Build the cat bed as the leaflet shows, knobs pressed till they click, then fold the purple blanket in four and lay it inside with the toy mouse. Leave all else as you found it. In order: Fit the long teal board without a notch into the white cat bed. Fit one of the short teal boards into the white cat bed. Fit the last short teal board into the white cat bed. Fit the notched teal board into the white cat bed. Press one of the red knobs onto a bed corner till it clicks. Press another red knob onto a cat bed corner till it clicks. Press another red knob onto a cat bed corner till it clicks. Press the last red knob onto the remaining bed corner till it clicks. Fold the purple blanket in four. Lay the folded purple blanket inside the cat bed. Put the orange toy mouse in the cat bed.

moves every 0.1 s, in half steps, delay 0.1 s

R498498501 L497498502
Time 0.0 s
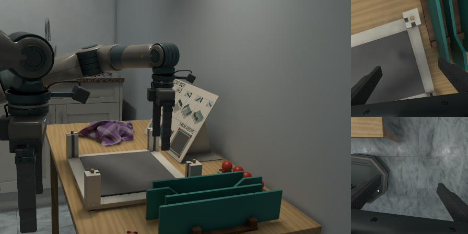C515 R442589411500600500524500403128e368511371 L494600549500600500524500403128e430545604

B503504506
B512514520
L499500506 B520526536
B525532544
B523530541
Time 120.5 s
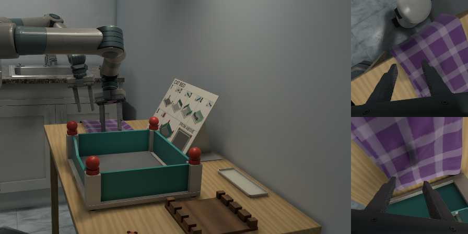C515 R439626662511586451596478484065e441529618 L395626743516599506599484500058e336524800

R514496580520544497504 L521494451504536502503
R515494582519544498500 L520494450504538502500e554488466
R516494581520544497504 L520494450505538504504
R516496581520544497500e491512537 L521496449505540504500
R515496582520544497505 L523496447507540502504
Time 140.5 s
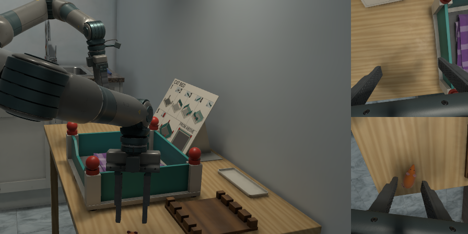C515 R480629476500598483600500502053e442535417 L431589655513599506538500407128e362501707

R499558483
R497558487500508500500
R497556490
R497540492
hold
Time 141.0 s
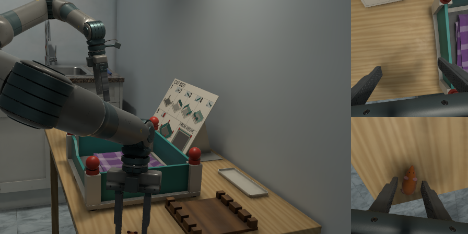C515 R480641473498598482600500492053e443538418 L431589655513599506538500407128e362501707

hold
R497500500500500500460
R497498500500500500460
R498498501500500500462
hold
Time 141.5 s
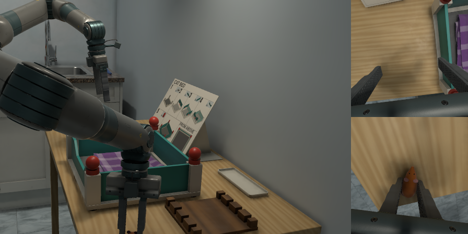C515 R480643473499598482600500492031e443539418 L431589655513599506538500407128e362501707

R498492501
R499456506
R498414514
R496388534e500468500 Le502500499
R491382554500498500500e517466512
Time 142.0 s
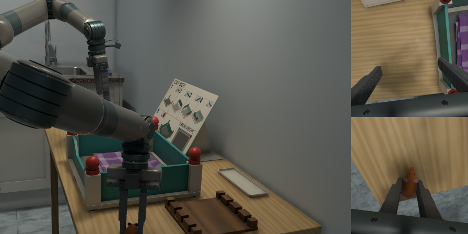C515 R480635474499598483600500492031e442538417 L431589655513599506538500407128e362501707

R488386577500496500500e536464530
R487392591e552462548
R485398599498496501500
R485404602498496501500
R483412609500494500500
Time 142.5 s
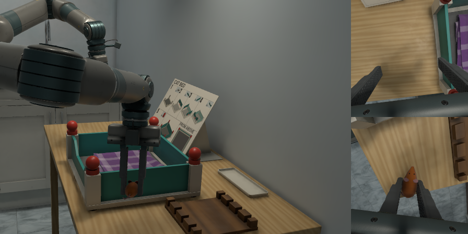C515 R478613490499598482600500494031e448530423 L431589655513599506538500407128e362501707

R482420615
R481434623501496502500e574454600
R480448629501496502500
R481464633501494502500
R480476639
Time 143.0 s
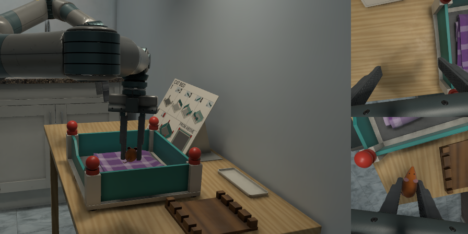C515 R475600514500598482600500498031e462522440 L431589655513599506538500407128e362501707

R480492639500496500500
R480504639500496500500e560486641
R479516637502496499500
R481526636502494499500
R481540633
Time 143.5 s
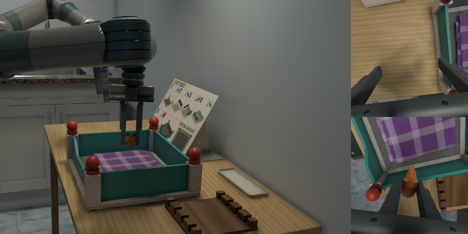C515 R471599542500598482600500501031e474518467 L431589655513599506538500407128e362501707

R480552629503494500500
R481562623e522540634
R483570619503496500500e516546629
R483574616502496499500e509550627
R483574609502496499500e503550616
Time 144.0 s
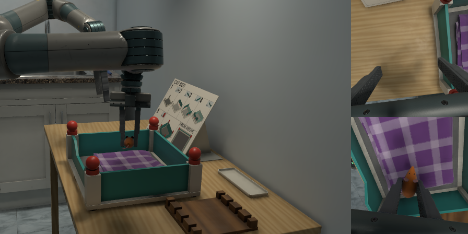C515 R468611567500598482600500504031e480524495 L431589655513599506538500407128e362500707

R487554578502496499500
R493530543
hold
hold
hold
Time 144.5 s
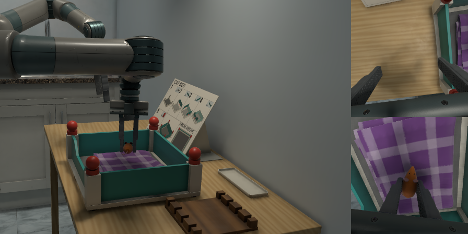C515 R465619580501598482600500506031e480530511 L431589655513599505538500407128e362500707

hold
hold
hold
R499498496
R501498494
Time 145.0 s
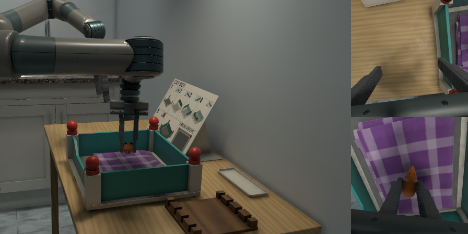C515 R466619580501598483600500506031e480530511 L431589655513599505538500407128e362500707

hold
hold
hold
hold
R499528498
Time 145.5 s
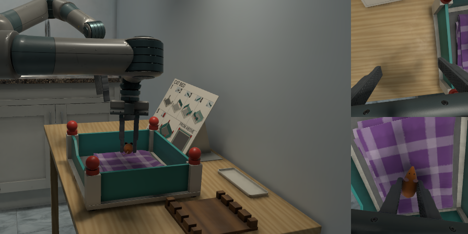C515 R466619579501598483600500506031e480530511 L431589655513599505538500407128e362500707

R499554498
R498566497
R498558497500500500521
R499536498
hold
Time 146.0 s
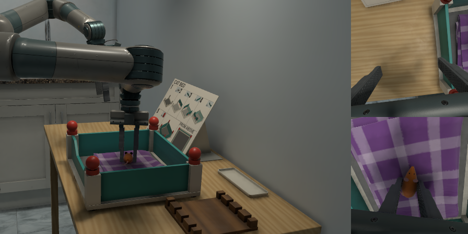C515 R466629579501598482600500506048e480536511 L431589655513599505538500407128e362500707

hold
hold
hold
hold
hold
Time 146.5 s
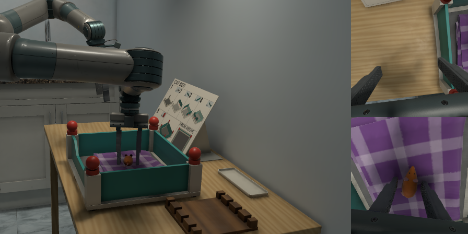C515 R466631579501598482600500506052e480538512 L431589655513599505538500407128e362500707

hold
hold
hold
hold
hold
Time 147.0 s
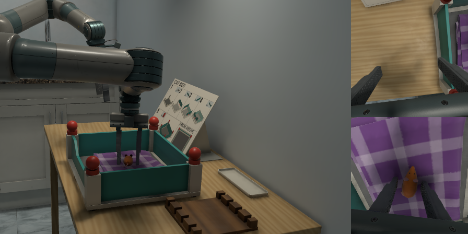C515 R466631579501598482600500506052e480538512 L431589655513599505538500407128e362500707

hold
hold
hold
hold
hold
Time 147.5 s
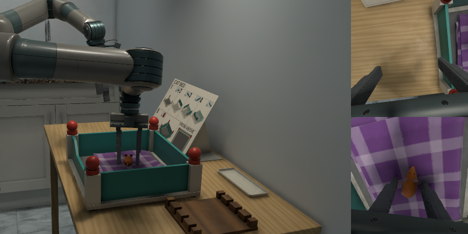C515 R466631579501598482600500506052e480538512 L431589655513599505538500407128e362500707

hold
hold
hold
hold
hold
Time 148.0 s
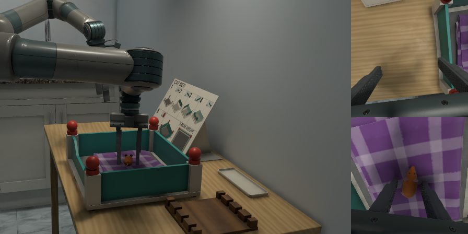C515 R466631579501598482600500506052e480538512 L431589655513599505538500407128e362500707

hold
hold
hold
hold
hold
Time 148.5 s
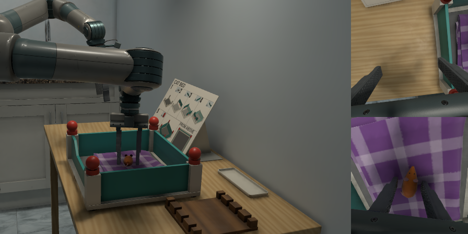C515 R466631579501598482600500506052e480538512 L431589655513599505538500407128e362500707

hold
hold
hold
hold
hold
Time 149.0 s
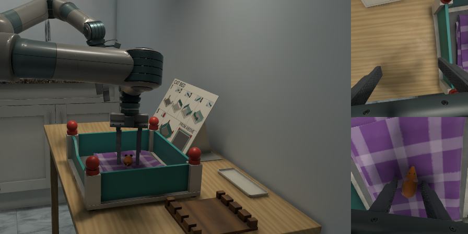C515 R466631579501598482600500506052e480538512 L431589655513599505538500407128e362500707

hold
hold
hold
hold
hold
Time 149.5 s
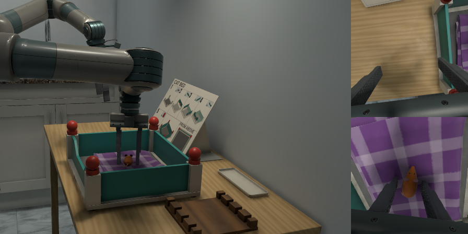C515 R466631579501598482600500506052e480538512 L431589655513599505538500407128e362500707

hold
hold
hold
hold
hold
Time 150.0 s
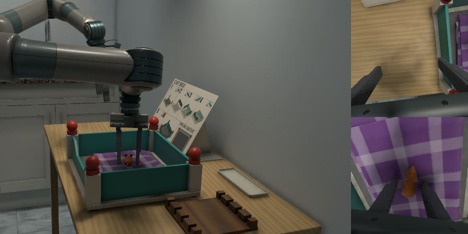C515 R466631579501598482600500506052e480538512 L431589655513599505538500407128e362500707

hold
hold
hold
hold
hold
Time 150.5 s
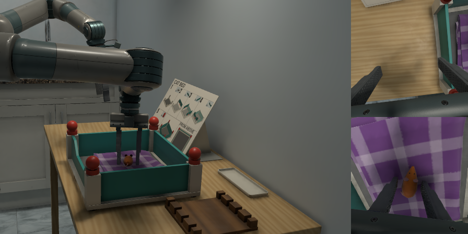C515 R466631579501598482600500506052e480538512 L431589655513599505538500407128e362500707

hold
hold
R498492497
R498456497
R501416492500500500507e502446486 Le503502500
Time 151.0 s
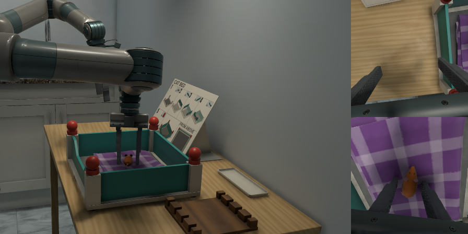C515 R466630579501598482600500506052e480538512 L431589655513599505538500407128e362500707

R510398467
R519402435500500500512
R527422404
R535438385500500500510
R537450374e488468373
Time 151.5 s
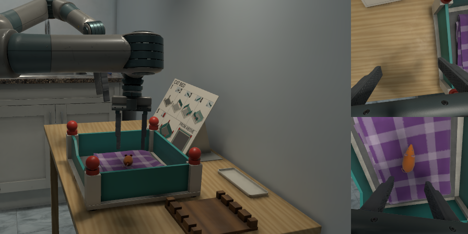C515 R469613569501599483600500506079e481527502 L431589655513599505538500407128e362500707

R537456371500500500510e482474371
R537456371e474474371
R537456371500500500509e467480369
R538456372e462482375
R538456372498500501510e458486379 L499498498
